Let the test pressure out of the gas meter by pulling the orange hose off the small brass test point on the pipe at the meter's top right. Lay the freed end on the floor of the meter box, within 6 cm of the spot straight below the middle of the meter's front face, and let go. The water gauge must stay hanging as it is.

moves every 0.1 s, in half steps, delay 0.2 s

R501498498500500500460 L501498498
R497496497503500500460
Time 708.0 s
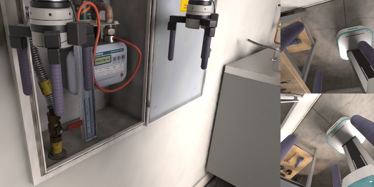C523 R544551432500600500568500573116e641474440 L465552357500600500568500573116e548455314

R488494496507498501460
R474490494516496503460
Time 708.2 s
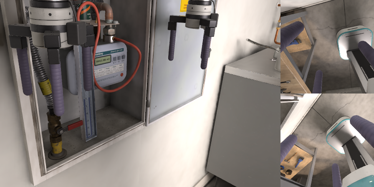C523 R544551432500600500568500573105e641474440 L465552357500600500568500573116e548455314

R462486492526494503466
R454482490532492502500
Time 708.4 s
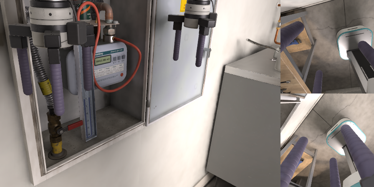C523 R542551432500600504568497574069e639473439 L465552358500600500568500573116e547455314

R446480490533490504500
R444478490535490505500
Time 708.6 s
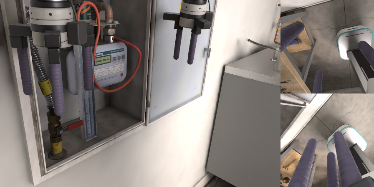C523 R537549431499599515566490575040e635470435 L465552358500600500568500573116e548455314

R444478493535492505500
R441478496533492507500
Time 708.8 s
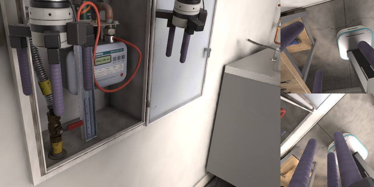C523 R530547430497596527563481575040e629467429 L465552357500600500568500573116e548455314

R438478501535490505500
R433476502535490505500e441490434
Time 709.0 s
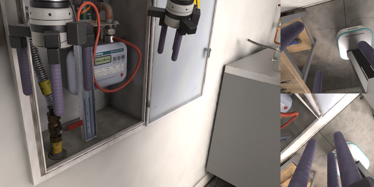C523 R524545430494592540561472574040e623464423 L465552357500600500568500573116e548455314

R433476502535490505500e441494434
R435476504532492505500e443500440
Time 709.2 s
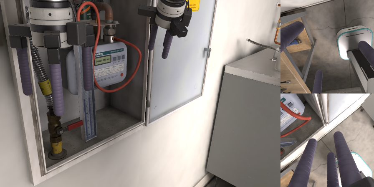C523 R516542430491585551559463572040e617462416 L465552357500600500568500573116e548455314

R437476505532492505500
R448480504527492504500
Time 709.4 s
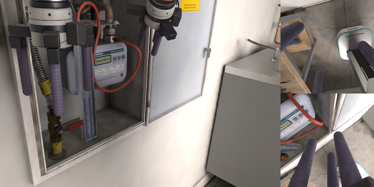C523 R509540430488578561557455569040e611461408 L465552357500600500568500573116e548455314

R466486501517494504500
R486492501509496502500
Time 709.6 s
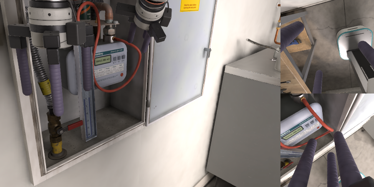C523 R501538431485570570556448565040e605462402 L465552357500600500568500573116e548455314

R499496502
R504498501502500501500
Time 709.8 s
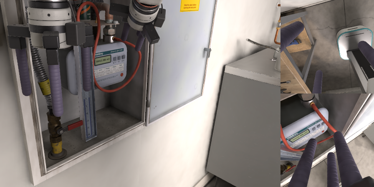C523 R498536430483566573555445563040e602462398 L465552357500600500568500573116e547455314

R503498500
hold
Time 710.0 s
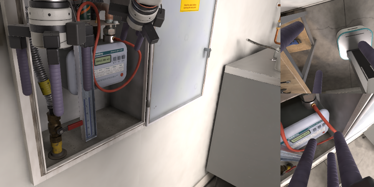C523 R498536431483566573555445563040e601462398 L465552357500600500568500573116e548455314

R501498508
R498498522504498501500
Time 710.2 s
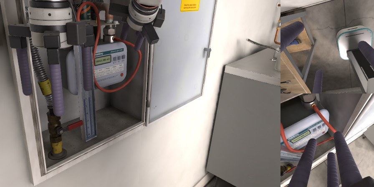C523 R498536431483566574555444562040e601462397 L465552357500600500568500573116e547455314

R493500541510498500500
R486502555514496501500
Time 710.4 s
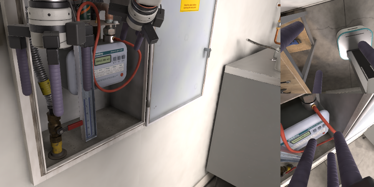C523 R497536432483565574555444562040e601463398 L465552357500600500568500573116e547455314

R483506559513496503500
R488512552509498502500
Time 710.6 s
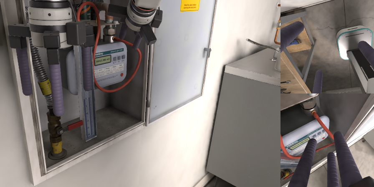C523 R496537437482562577554441560040e600463398 L465552357500600500568500573116e547455314

R492516545504498501500
R492520535
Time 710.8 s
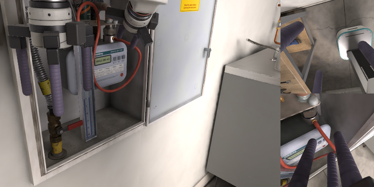C523 R494538444481558579554439558040e598464400 L465552357500600500568500573116e547455314

R495518525502500501500
R497510516
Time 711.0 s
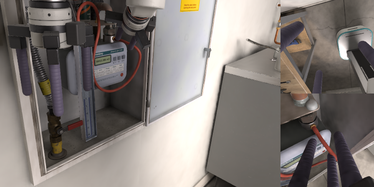C523 R493540448480557579554439558040e597466402 L465552357500600500568500573116e547455314

R501504508
hold
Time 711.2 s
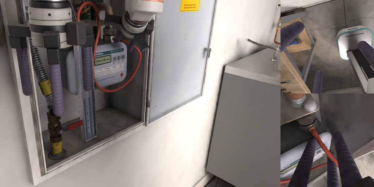C523 R492542451480557580554438557040e596467403 L465552357500600500568500573116e548455314

hold
R503498500500500500460
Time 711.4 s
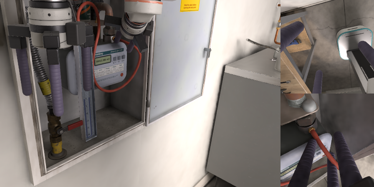C523 R492543452480557580554438557040e595467404 L465552357500600500568500573116e548455314

hold
hold
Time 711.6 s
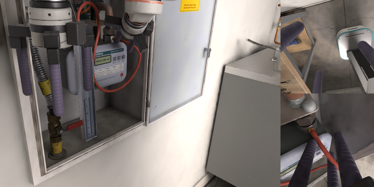C523 R492543452480557580554438557040e595467404 L465552357500600500568500573116e548455314

hold
hold
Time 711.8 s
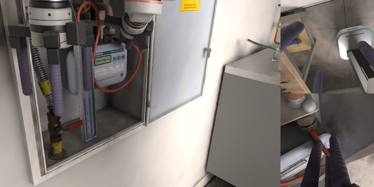C523 R492543452480557580554438557012e595467404 L465552357500600500568500573116e548455314

hold
hold
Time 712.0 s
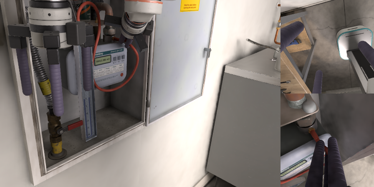C523 R491542452480557580554438557010e595467404 L465552357500600500568500573116e548455314

hold
R508500496
R512500492
R517500485
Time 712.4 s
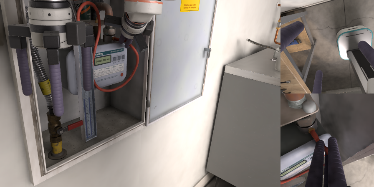C523 R492542452480556580554438557010e595467404 L465552357500600500568500573116e547455314

R525500479
R534500471
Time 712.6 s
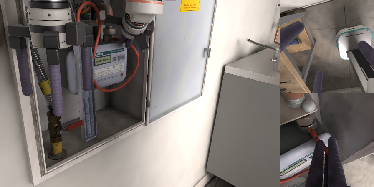C523 R492542451480556580554438557010e596467404 L465552357500600500568500573116e547455314

R540498463
R538494464
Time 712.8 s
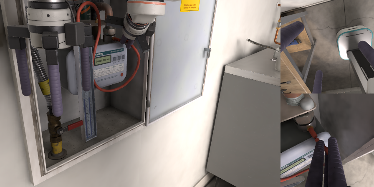C523 R493543451479556580554438557010e597466403 L464552358500600500568500573116e548455314

R521496481
R507504498
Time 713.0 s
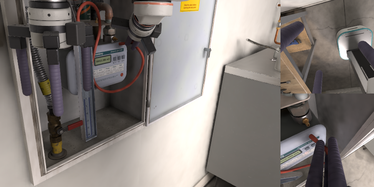C523 R498542446480556580554438557010e599464402 L465551357500600500568500573116e548455314

hold
R500500503
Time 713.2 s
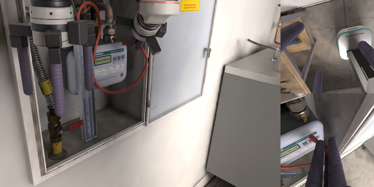C523 R500542444480556580554438557010e601463401 L466551357500600500568500573116e548455314

hold
L505496497
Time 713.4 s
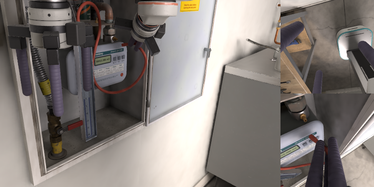C523 R499543445480557580554438557010e601464401 L465552358500600500568500573116e547455314

R504496498
R503496500
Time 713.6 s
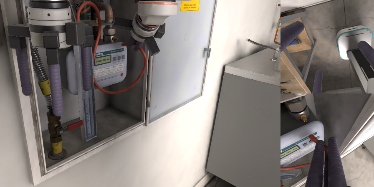C523 R499543445480557580554438557010e600464401 L465552357500600500568500573116e547455314

R506496499
hold
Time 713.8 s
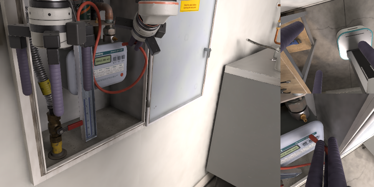C523 R499542444480557580554438557010e601463401 L465552357500600500568500573116e547455314

hold
hold
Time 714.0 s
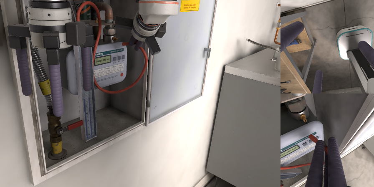C523 R500542444480557580554438557010e601463401 L465552357500600500568500573116e547455314

R505508494499498502500
R511524486497498503500e502500501
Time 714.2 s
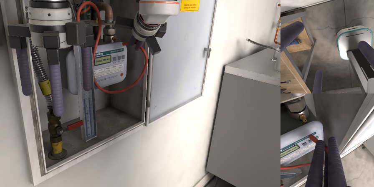C523 R500542444480557580554438557010e601463401 L465552357500600500568500573116e547455314

R519546477495496503500e502502507
R525564466492492504500e503504515
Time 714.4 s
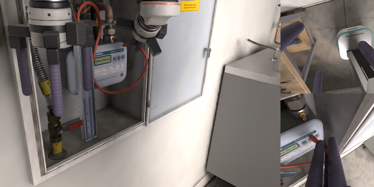C523 R500544443479557579554439558010e601463402 L465552357500600500568500573116e547455314

R530576460489490507500
R533584457488492508500
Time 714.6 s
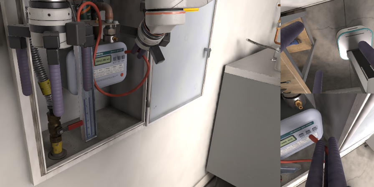C523 R502550440477559578554441561010e602463402 L465552357500600500568500573116e547455314

R534588455489492507500
R534588453488490506500
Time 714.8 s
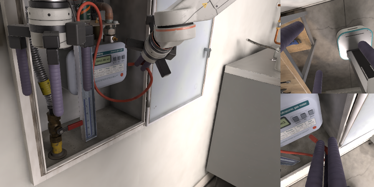C523 R506559436472561574553445565010e602463404 L465552357500600500568500573116e547455314

R534588453488490506500
R531586456489490507500
